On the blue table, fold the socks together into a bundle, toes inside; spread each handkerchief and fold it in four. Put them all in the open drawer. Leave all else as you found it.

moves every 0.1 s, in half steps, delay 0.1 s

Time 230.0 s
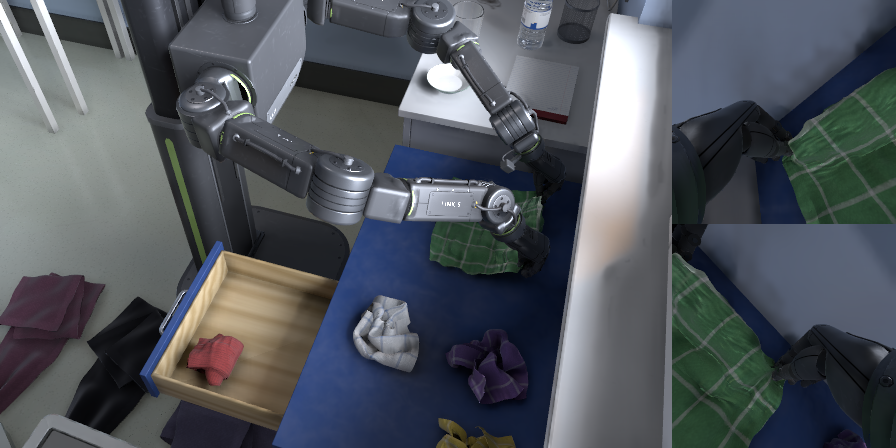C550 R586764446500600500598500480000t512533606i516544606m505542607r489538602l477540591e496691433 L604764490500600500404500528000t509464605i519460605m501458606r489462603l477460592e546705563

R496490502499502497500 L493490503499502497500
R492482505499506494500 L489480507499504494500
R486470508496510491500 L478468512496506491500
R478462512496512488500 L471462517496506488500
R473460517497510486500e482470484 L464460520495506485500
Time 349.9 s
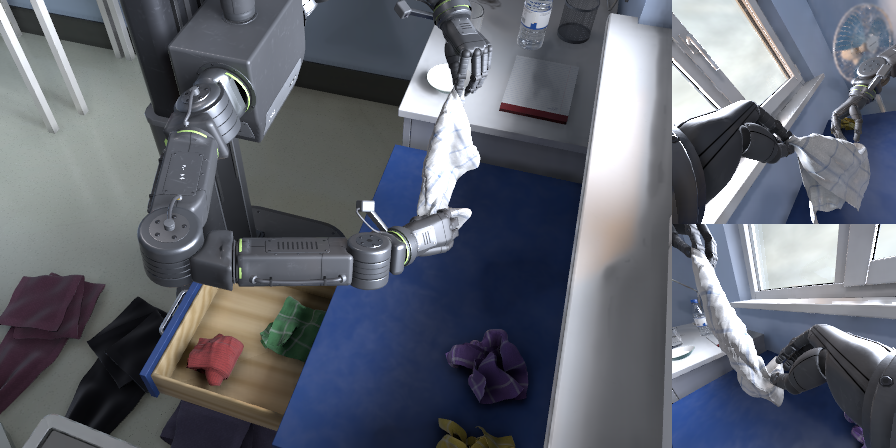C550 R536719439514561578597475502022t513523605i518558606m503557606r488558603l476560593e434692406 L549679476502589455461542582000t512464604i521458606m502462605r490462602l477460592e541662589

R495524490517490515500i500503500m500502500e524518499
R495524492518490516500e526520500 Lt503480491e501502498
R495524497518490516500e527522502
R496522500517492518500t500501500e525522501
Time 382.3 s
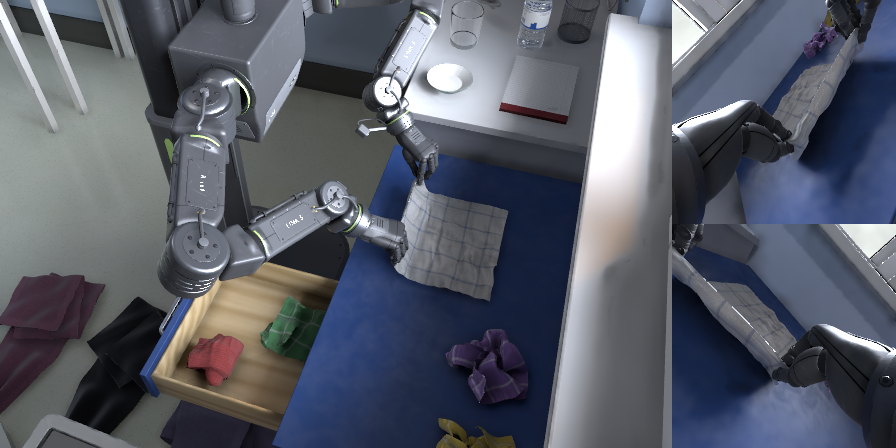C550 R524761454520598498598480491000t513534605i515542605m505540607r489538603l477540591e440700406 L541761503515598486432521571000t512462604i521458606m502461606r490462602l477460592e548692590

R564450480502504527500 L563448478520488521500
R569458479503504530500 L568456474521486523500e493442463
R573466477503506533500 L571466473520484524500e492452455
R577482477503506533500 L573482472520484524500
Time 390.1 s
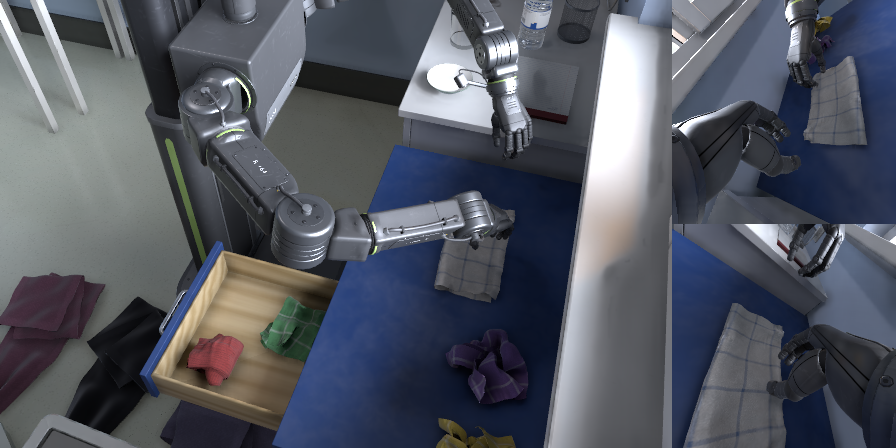C550 R566759459503600504566495575033t513517604i518562605m503562605r489563602l477564592e481701419 L581742505502600495469505595029t513481604i518440605m503439605r489440602l476438592e546685597

R493524531500456500500 L485484524500538500500
R493528526500458500500 L485486521500542500500
R495540523500464500500 L484486518500544500500
R496548518500470500500e526530530 L485488517500544500500
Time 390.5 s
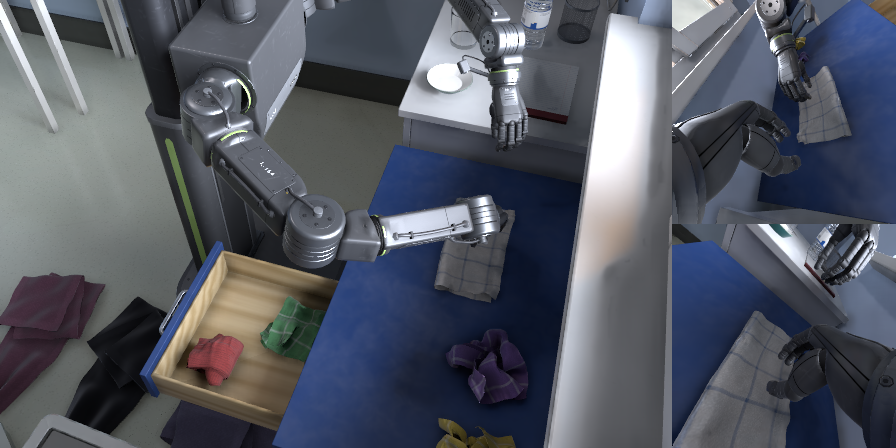C550 R565763464502600505546495589033t513517604i518562605m503562605r489563602l477564592e485706423 L579739509500600495491505599029t513481604i518440605m503439605r489440602l476438592e546689601

R496548514500478500500e525524527 L487492513500538500500
R496540507500484500500 L490494508500528500500
R497524505 L492496505500518500500
hold
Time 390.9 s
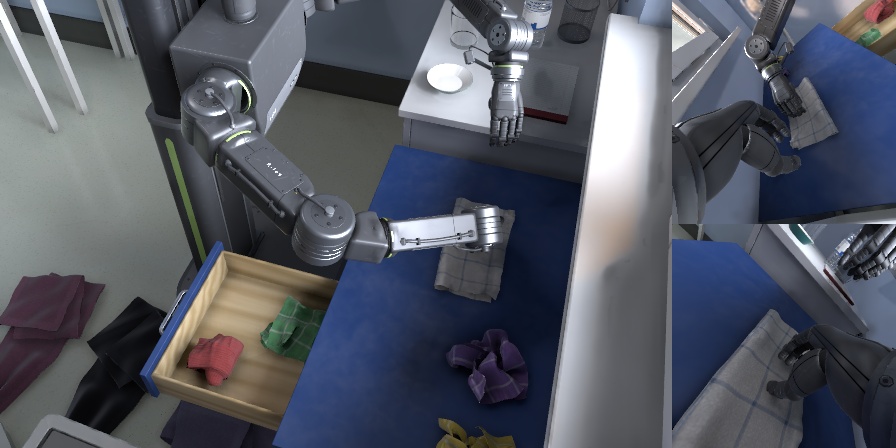C550 R565771466502600505534495594033t513517604i518562605m503562605r489563602l477564592e488710427 L577738511499600494511506599029t513481604i518440605m503439605r489440602l476438592e546692601

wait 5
R498498499 L498500499
hold
hold
hold
hold
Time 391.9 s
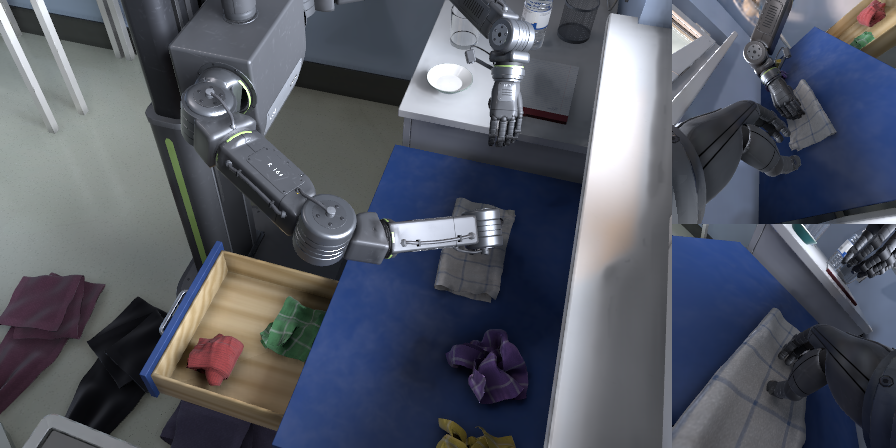C550 R565772466502600505533495594033t513517604i518562605m503562605r489563602l477564592e489711428 L577738511499600495513505599029t513481604i518440605m503439605r489440602l476438592e546692600

R499500502
R499502502
R499504502
R497506501
R497506501
R497506501
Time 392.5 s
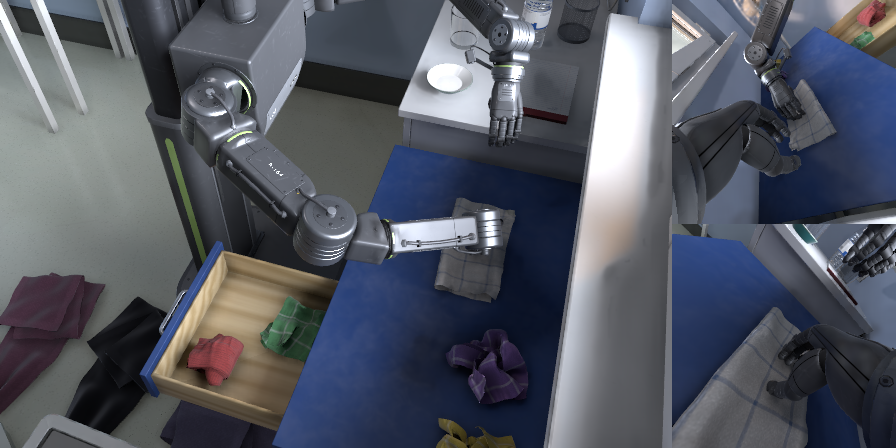C550 R565772466502600505533495594033t513517604i518562605m503562605r489563602l477564592e489711428 L577738511499600495513505599029t513481604i518440605m503439605r489440602l476438592e546692600

R500506500
Rt500499500
hold
R497506501
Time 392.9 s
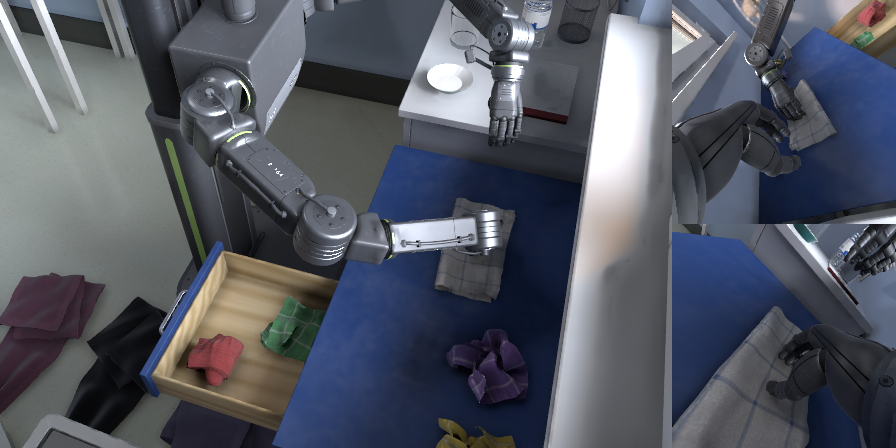C550 R565773466502600505533495594033t513517604i518562605m503562605r489563602l477564592e489712428 L577738511499600495513505599029t513481604i518440605m503439605r489440602l476438592e546692600

hold
Rt499499500
hold
Rt499500501
Rt499503500i500497500m500497500r500497500l500497500
R498504499t500504500i500496500m500496500r500496500l500496500
Rt500504500m500496500r500496500l500496500
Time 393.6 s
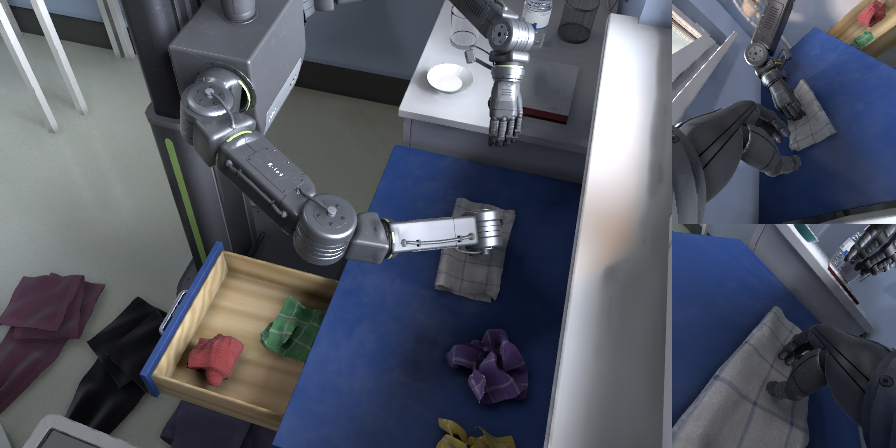C550 R565773466502600505533495594032t513517604i518561605m503561605r489562602l477563592e489712428 L577738511499600495513505599029t513481604i518440605m503439605r489440602l476438592e546692600

Rt500504500i500496500m500496500r500496500l500495500
Ri500496500m500496500r500496500l500495500
Rt500503500m500496500r500496500l500495500
Rt500504500i500496500m500496500r500496500l500495500
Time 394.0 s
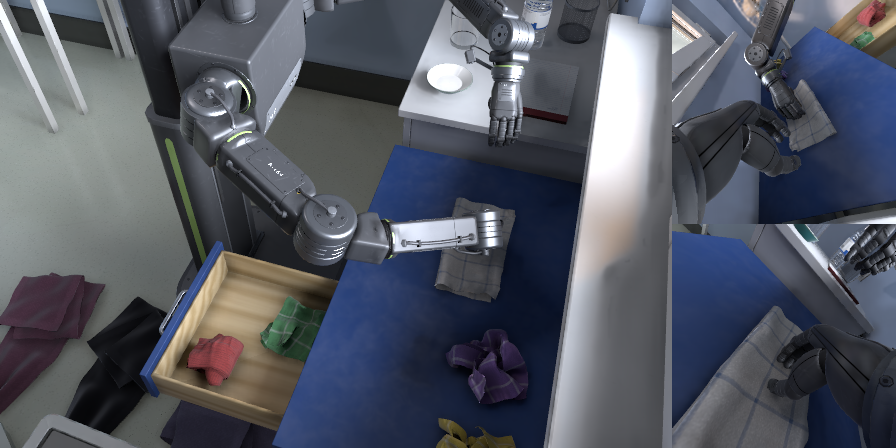C550 R565773466502600505533495594023t513520604i518556605m504556605r489556602l477557592e489712428 L577738511499600495513505599029t513481604i518440605m503439605r489440602l476438592e546692600

Ri500496500m500496500r500496500l500494500
Rt500504500m500496500r500496500l500494500
Rt500504500i500496500m500495500r500496500l500494500
Rt500504500i500496500m500495500r500496500l500494500
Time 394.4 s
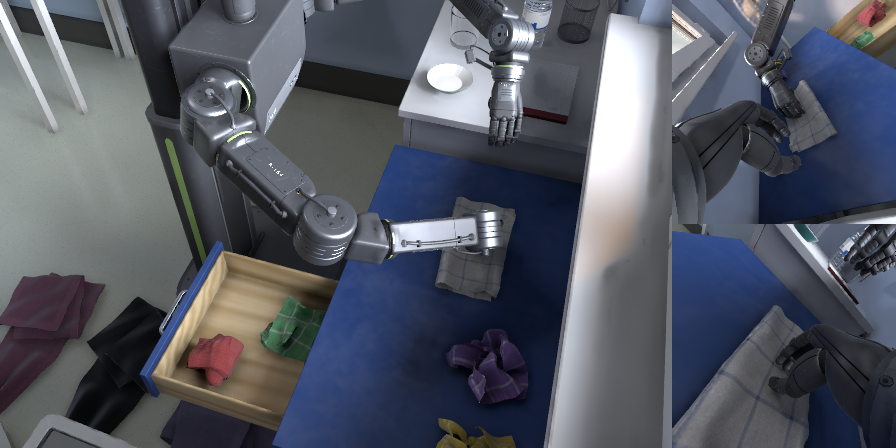C550 R565773466502600505533495594016t513523604i518552605m504551605r489552602l477550592e489712428 L577738511499600495513505599029t513481604i518440605m503439605r489440602l476438592e546692600

Rt500504500i500496500m500495500r500496500l500494500
Rt500504500i500496500m500495500r500496500l500494500
Rt500504500i500496500m500495500r500495500l501494500
Rt500504500i500496500m500495500r500495500
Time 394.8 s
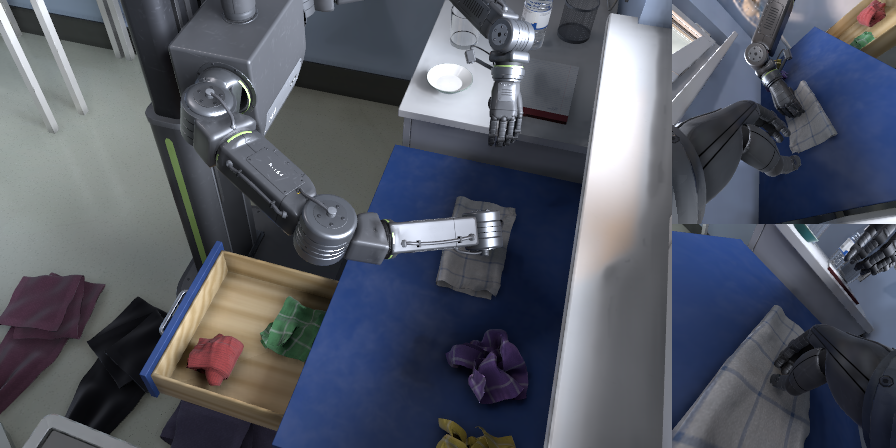C550 R565773466502600505533495594006t513527604i518547605m504545605r489547602l476543592e489712428 L577738511499600495513505599029t513481604i518440605m503439605r489440602l476438592e546692600

Rt500504500i500495500m500495500r500495500
Rt500505500i500495500m500494500r500495500
Rt500506500i500495499r500495500
Rt500507499i500494498m500498499
